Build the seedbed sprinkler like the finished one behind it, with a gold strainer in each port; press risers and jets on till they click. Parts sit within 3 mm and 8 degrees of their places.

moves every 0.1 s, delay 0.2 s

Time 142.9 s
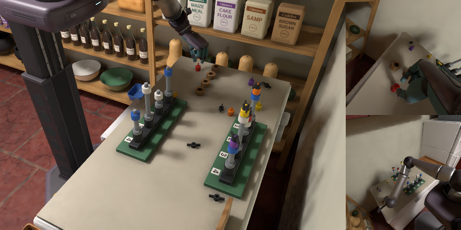C542 R530672530503600499590497456007t515531624i516562625m506544574r490540566l479539559e489571468

Rt500504500i500496500
Rt500504500i501496500
R499500499t500504500i501496500
R499497499t500504500i501496500
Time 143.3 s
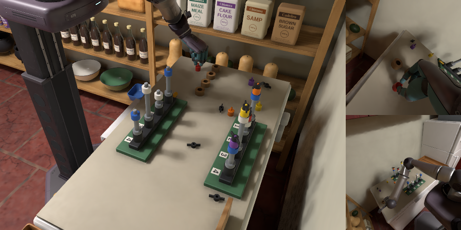C542 R529674530503600499590497456000t515536624i516558625m506544574r490540566l479539559e489572469

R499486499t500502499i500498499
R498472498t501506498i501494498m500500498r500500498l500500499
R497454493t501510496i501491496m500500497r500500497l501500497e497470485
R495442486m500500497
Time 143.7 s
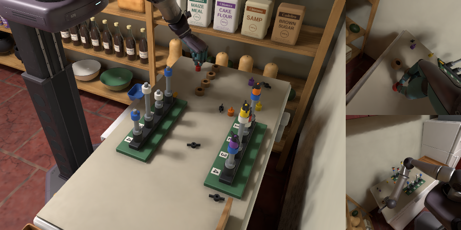C542 R530672530503600499590497456000t515538625i516556626m506544574r490540566l479539559e489570468

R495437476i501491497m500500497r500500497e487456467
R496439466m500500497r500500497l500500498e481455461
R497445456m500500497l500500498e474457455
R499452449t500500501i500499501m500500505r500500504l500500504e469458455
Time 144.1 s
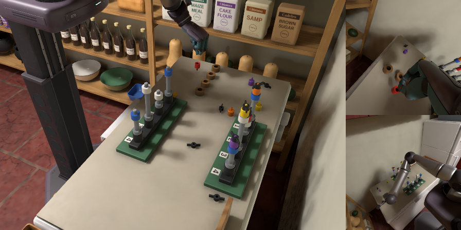C542 R529654525503600499590497456000t515542623i517552624m506544570r490540563l479539556e486556459

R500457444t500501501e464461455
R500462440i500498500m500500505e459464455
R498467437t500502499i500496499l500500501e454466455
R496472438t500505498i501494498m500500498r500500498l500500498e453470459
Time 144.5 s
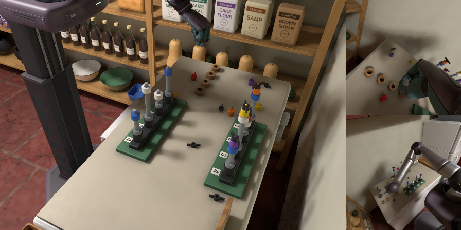C542 R529637506503600499590497456000t515540625i516553626m506544574r490540566l479539560e475543444

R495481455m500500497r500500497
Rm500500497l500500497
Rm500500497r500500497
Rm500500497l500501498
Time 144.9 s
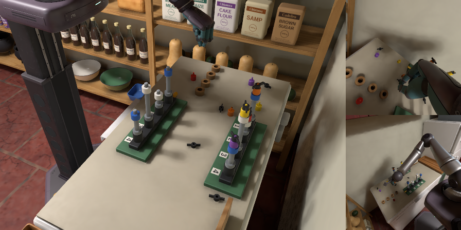C542 R528630491503600499590497456000t515540624i517551625m506544572r491540564l479539558e463535433

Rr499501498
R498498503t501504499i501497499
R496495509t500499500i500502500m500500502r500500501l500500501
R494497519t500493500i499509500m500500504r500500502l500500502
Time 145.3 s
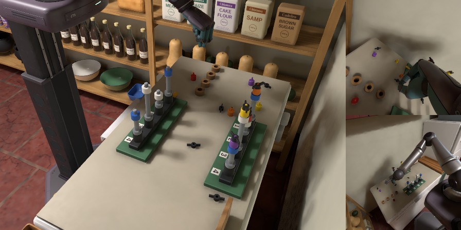C542 R528630490503600499590497456000t515540624i517552625m506544569r490541561l478540556e462535433

R492508532t500490500i498511500m500500505r500501503
R491522540t500492500r500500502l500500502
R491537541r500500502e536534528
R492546536e534542527
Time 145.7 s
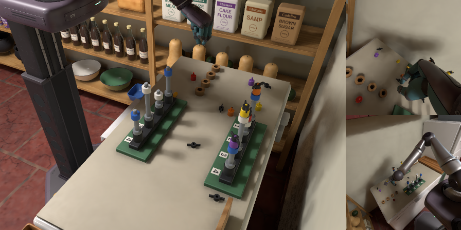C542 R526632498503600499590497456005t515532624i515561625m506544574r490541564l478540558e468537438

R492553529r500500502e529546523
R493557523r500499501l501499501e525547524
R494559517e520546522
R496558511e515544518
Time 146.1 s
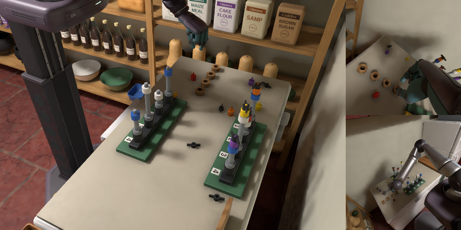C542 R524645508503600499590497456007t515531624i515563625m506544574r490541566l478540558e478551446

R497551505
R497540502
R498524500
hold
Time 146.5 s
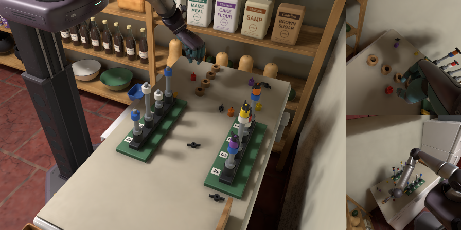C542 R523665512503600499590497456007t515531624i515563625m506544574r490540566l479539559e482563451

hold
hold
hold
R498504500
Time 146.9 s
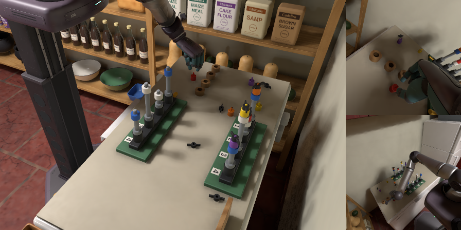C542 R523668512503600499590497456007t515531624i515563625m506544574r490540566l479539559e483565452

R498510500
R498514500
R499514500e500513502
R499510500
R499506500
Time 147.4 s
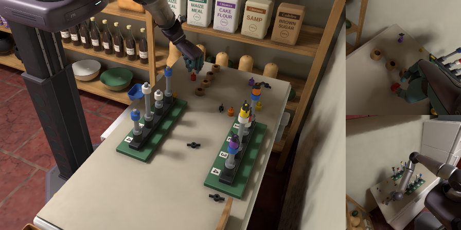C542 R523672512503600499590497456007t515531624i515563625m506544574r490540566l479539559e483568453

R499503499
hold
hold
Rt500504500i501495500
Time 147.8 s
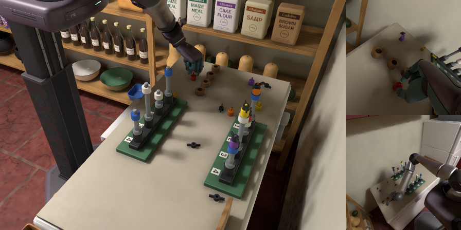C542 R523674512503600499590497456007t515531624i515563625m506544574r490540566l479539559e483570453

hold
Rt500504500i501495500
Rt500504500i500495500
Rt500504500i500495500
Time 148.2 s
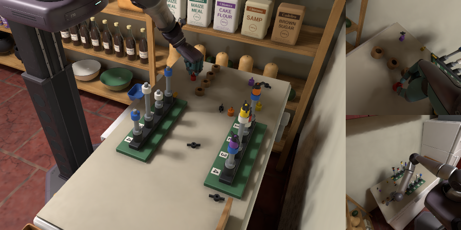C542 R523674512503600499590497456001t515535624i516558626m506544574r490540566l479539559e483570453

Rt500504500i500495500
Rt500501500
Rt500504499i501495498
Rt501508497i502491496m500500497r500500497l500500498
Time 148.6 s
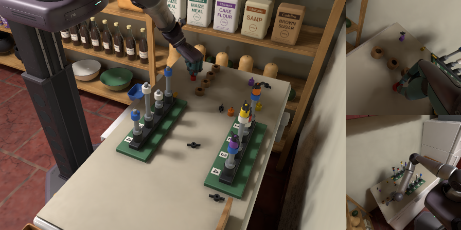C542 R523674512503600499590497456000t515537625i516555626m506544574r490540566l479539559e483570453

Rt501510496i502490496l501500497
Rt501511496m500500497r500500497
Ri501490497m500500497r500500497l501501497
Rm500500497r500500497
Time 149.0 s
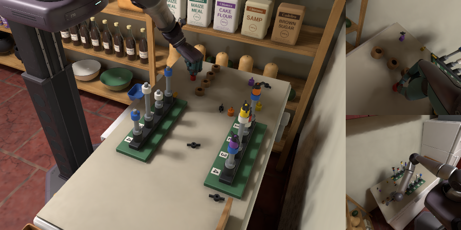C542 R523674512503600499590497456000t515538624i517554625m506544571r490540563l479539557e483570453

Rt501508498i501491497m500500497r500500497l500500498
Rt501505499i501494498m500500497r500500497l500500498
Rt502504499i501495498m500500497r500501498l500501498
Rt502505499i501496499m500500499r500502499l500501500
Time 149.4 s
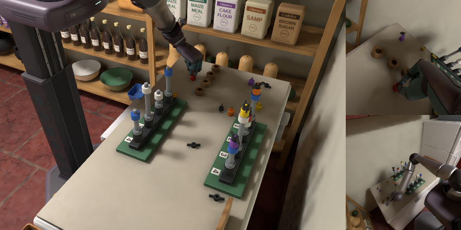C542 R523674512503600499590497456000t515537624i516553626m506544567r490540560l479540554e483570453

R498491500
R498477500m500500501r499501501
R499460500
R499446499
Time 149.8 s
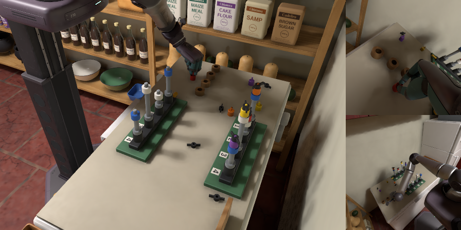C542 R523672512503600499590497456000t516537624i517554626m506544566r490541559l479541554e483568453

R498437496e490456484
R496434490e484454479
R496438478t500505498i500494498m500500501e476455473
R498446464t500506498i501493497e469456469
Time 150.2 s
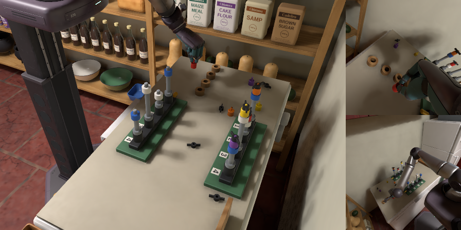C542 R523653511503600499590497456000t516537624i517554626m506544567r490541560l478541554e480555448

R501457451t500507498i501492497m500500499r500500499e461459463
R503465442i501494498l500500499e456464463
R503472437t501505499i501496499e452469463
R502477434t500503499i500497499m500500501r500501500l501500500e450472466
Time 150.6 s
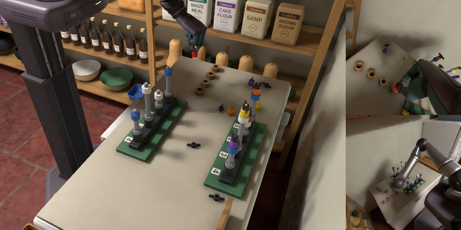C542 R523638498503600499590497456000t515540624i517551625m506544567r490541559l478541554e469541437

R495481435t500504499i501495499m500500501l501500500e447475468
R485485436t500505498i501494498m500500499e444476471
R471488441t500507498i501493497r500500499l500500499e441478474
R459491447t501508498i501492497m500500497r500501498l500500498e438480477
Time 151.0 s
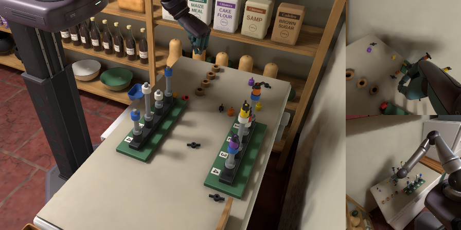C542 R523631476503600499590497456000t515540624i517551625m506544567r490542559l479541553e452532426

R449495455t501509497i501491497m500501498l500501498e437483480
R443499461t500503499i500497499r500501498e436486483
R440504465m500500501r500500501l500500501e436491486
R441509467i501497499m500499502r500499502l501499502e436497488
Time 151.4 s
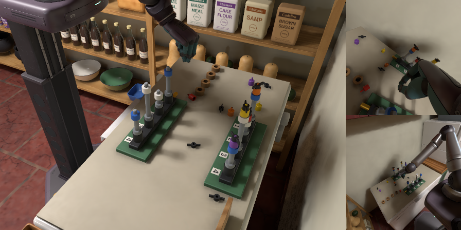C542 R508629460503600499590497456000t515540624i517551625m506545564r490543557l478542552e431526419

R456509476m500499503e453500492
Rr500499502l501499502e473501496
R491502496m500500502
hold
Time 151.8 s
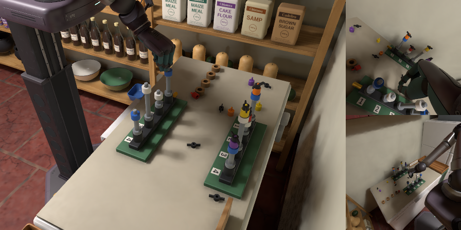C542 R493632451503600499590497456000t515540624i517551625m506544567r490542560l479540554e414525416

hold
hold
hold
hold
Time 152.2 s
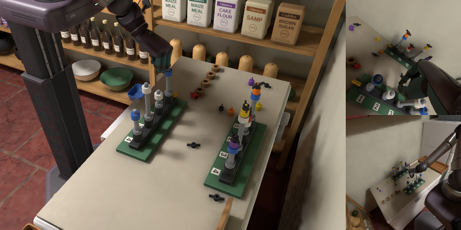C542 R493632451503600499590497456000t515540624i517551625m506544568r490542560l479540554e414525416

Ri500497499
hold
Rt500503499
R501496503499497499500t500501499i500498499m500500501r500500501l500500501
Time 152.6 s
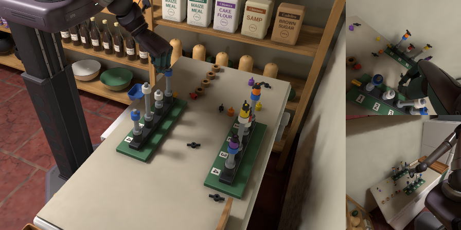C542 R493632451503600499590497456000t515540624i517551625m506544568r490542560l479540554e414525416

R504490508497493497500t500497500i499504500m500500503r500499503l500500502
R508487514495489495500t500494500i499509500m500500506r500498504l501498503
R512488520494486494500t500493500i499510500l501498503
R515492523494485494500t500495500m500500503r500500502e512508498
R517496525493485494500m500500501r500500502l500500501e518513496
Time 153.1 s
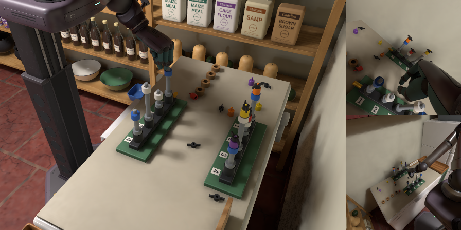C542 R495628454507600495594491466001t515534624i516558625m506544573r490540564l479538557e415524417

R517500525493485495500l500501501e521516496
R517502526492485495500r500500501
R517505525492485495500l500501501
R517506525492485495500t500500501
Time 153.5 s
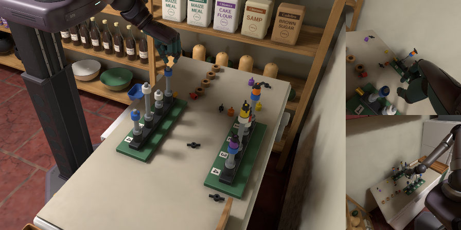C542 R502628463515598488597483485005t515532624i516561625m506544574r490540566l479539559e421528416

R517508525492485495500
R516510524492485496500e528519501
R515512524491485496500t500501500
R515513523491486496500
